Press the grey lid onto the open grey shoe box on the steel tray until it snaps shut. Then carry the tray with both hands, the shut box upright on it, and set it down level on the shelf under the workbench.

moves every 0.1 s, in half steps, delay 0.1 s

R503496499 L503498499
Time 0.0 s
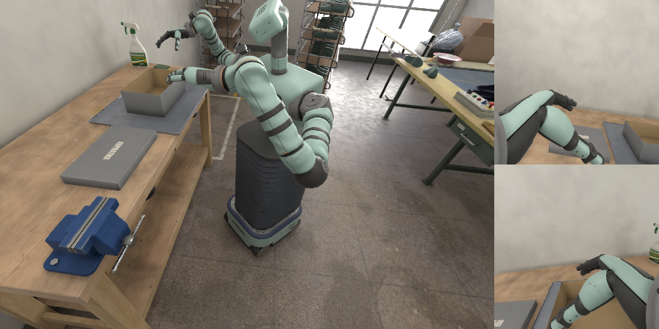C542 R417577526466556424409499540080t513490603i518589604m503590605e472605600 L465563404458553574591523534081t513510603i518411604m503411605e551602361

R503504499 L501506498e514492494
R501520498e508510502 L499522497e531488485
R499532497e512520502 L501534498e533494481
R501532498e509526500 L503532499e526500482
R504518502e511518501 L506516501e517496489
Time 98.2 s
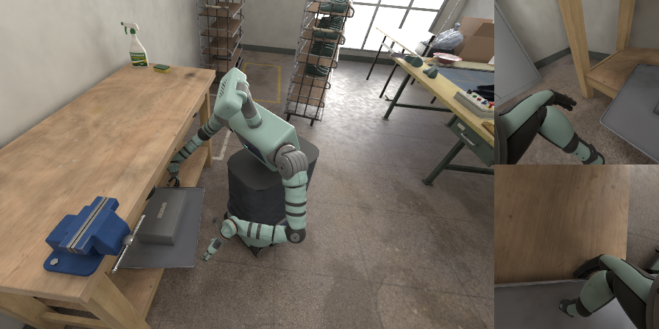C542 R388802519454574452552567553045t513513604i518570605m503573605e448708551 L472769388461588528538487592081t513511603i518410604m504410605e568716384

R501496523i500496500m501497500 L562490469496502498500
R500496521m500496500 L541492479
R501498514m500495500 L522496489501502498500
R502498505m500496500
hold
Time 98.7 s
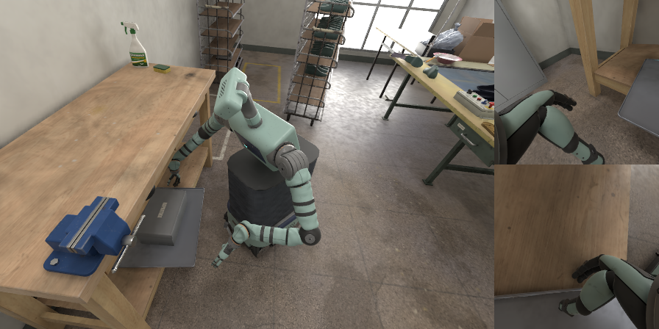C542 R388802524454575452552567554041t512513605i518566605m504568605e449707553 L484767381464589528539488591081t513511603i518410604m504410605e581708378

R500496500
hold
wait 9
R502482501t500505500i500495500m500495500
R505468498
R520460492497500496500t500505500i500495500m500495500e512488529
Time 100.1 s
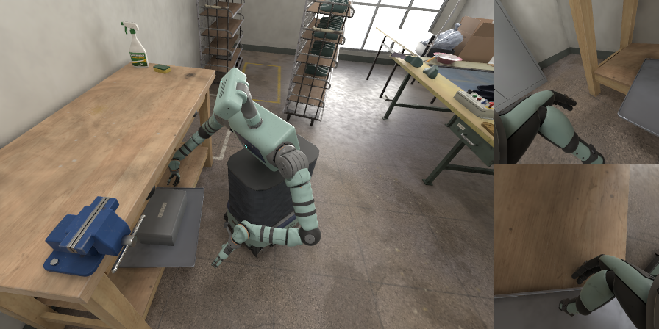C542 R388800524454575452552566554036t513515605i518564606m504564605e449706554 L484768381464589528539488591081t513511603i518410604m504410605e581708378

R542458486492504494500t500505500i500494500m500495500e524488536
R571466477487506491500t500506500i500494500m500495500e537490540
R595476467482508488500i500494500m500495500e553496537
R605486461478510486500t500506500i500494500m500495500e562504529
R605490456477512488500t500506500i500494500m500495500
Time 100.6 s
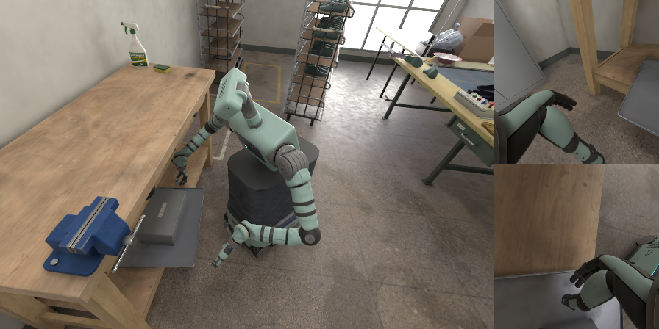C542 R405792517457573446560567544021t513522605i518556606m504557605e458703565 L484768381464589528539488591081t513511603i518410604m504410605e581708378

R605494452475512487500t500506500i500494500m500495500
R602500446475512487500t500506500i500494500m500495500
R596504440474512489500t500506500i500494500m500495500
R592506434473512488500t500507500i500494500m500495500
R585508425474512489500t500507500i500494500m500495500e564530469
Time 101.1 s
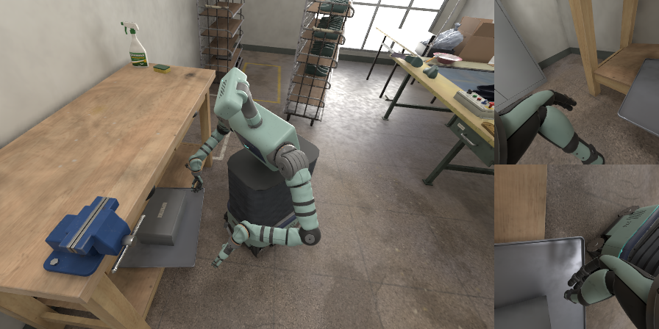C542 R433792502458564435572567520005t513530605i518547606m504549606e477707567 L484768381464589528539488591081t513511603i518410604m504410605e581708378

R579512420475512487500t500506499m500494499e560534460
R567514413475512487500t500503499m500496500
R557516406478510486500t501512496i499492497m500497499
R545518399482508486500t502523490i498484493m500495497
R533522400485506485500t502517493i498488495m500497497
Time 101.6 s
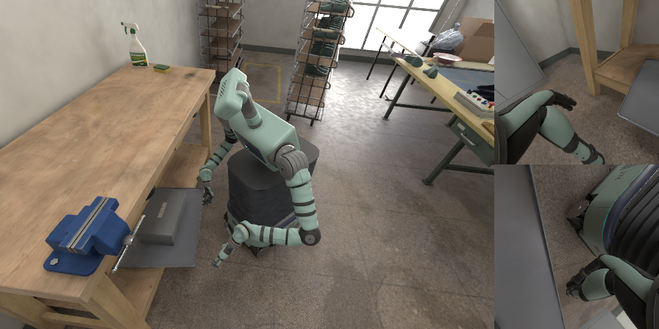C542 R452796477458554427580559497000t512537605i518543606m504543605e491716556 L484768381464589528539488591081t513511603i518410604m504410605e581708378

R518528419488504489500t501506498i499495498m500500499
R502532445493504492500t502502499i500497499m500501500
R486526472t502502499i501497499
R473518490
R473510499m500499500
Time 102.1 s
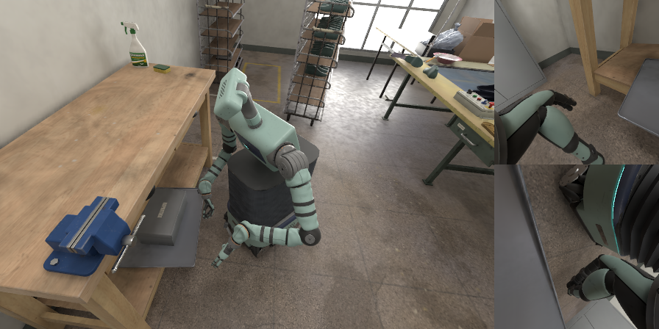C542 R453804460459551425585552490000t511537604i518544606m503545605e488723540 L484768381464589528539488591081t513511603i518410604m504410605e581708378

R480504503
R488498501i500497499
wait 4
R499498502
hold
hold
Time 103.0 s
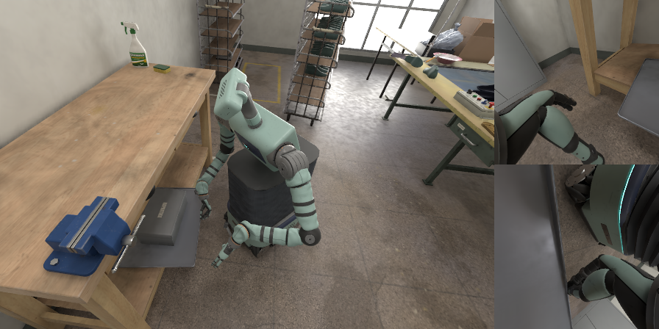C542 R449805460459551425585552490000t512537604i519544606m503544605e484724538 L484768381464589528539488591081t513511603i518410604m504410605e581708378

Rt502513494i499490496m500496498
Rt503517492i498487494m500495497
R494498499
R486498497501502503500t503518491i497485493m501494497
R472498492t504520490i496484492m501494497
R460498485502502505500t504523488i496481490m501492496
R453496482503504506500t506525485i498479488m501491495 L500498500
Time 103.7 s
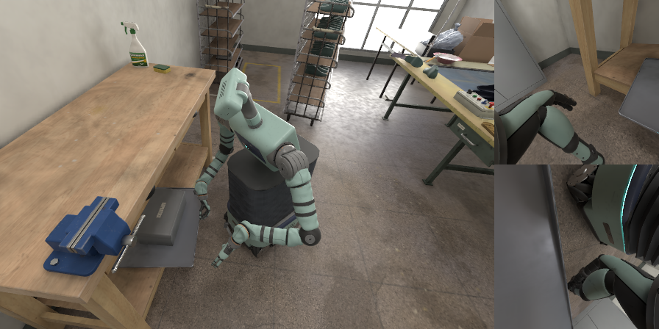C542 R446806459458552425584553489000t511543602i517541605m503544604e483724537 L484768381464589528539488591081t513511603i518410604m504410605e581708378

R449494482503504506500t506526483i498478487m501490494e475504471
R446494482503504506500t505521487i498482490m501491495
R447496481503504506500t503514492i499487494m500494497
R447496481502506508500t502506496i500493497m500497499
R446496482504506509500t501498500i501498500m500500501
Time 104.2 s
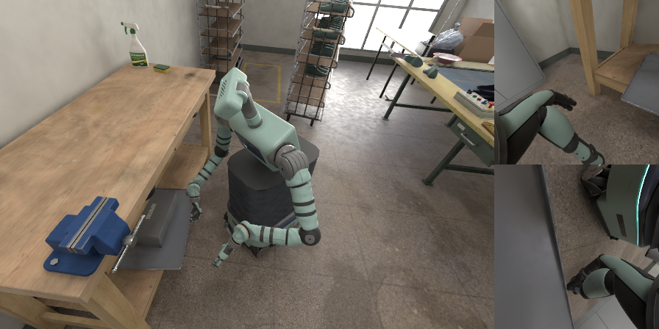C542 R433805455453551428581558488000t511544602i517540605m503544604e475725530 L484768381464589528539488591081t513511603i518410604m504410605e581708378

R446496482505504507500t501497500i502499500m500500501
R449498482503504506500t500497500
R449498482503506506500i500499500
R448496483503506506500t500498500m500501500
R446496482503504506500
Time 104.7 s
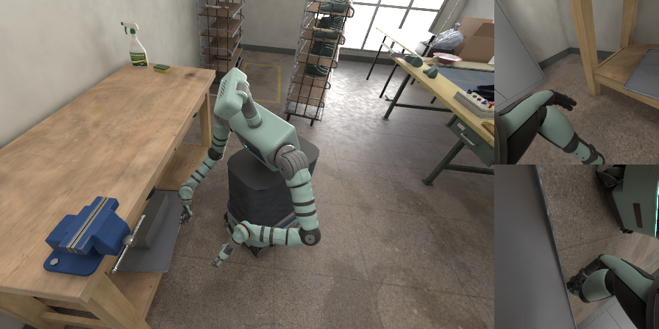C542 R418805450446551433576563487000t511541602i519541605m503544605e467724522 L484768381464589528539488591081t513511603i518410604m504410605e581708378

R448498483505504507500t499499500i500499500
R454496484503504506500
R461496488503504504500
R472496492503502504500
R485496494t499498500i500499500
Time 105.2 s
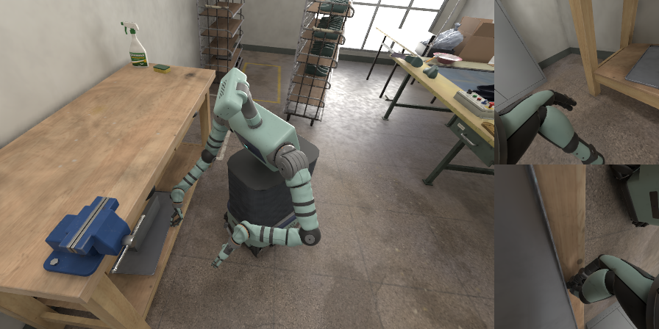C542 R404805446441550437572568486000t511541601i520541605m503545605e458722513 L484768381464589528539488591081t513511603i518410604m504410605e581708378

hold
hold
R500496500
hold
hold
hold
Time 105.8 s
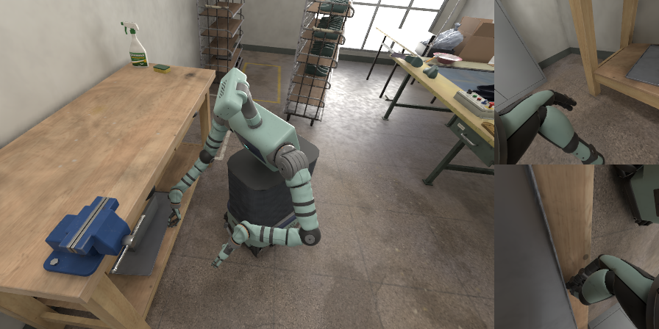C542 R402805445440550437571569486000t511540601i520541605m503545605e456722512 L484768381464589528539488591081t513511603i518410604m504410605e581708378

hold
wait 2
R516490500t499496501i501503501m500502501
R530484498t499484503i502513503m499512502
R542478498t499471502i503526504m499519501e541514522
R550474495t501470501i501529502m500519500e544512524
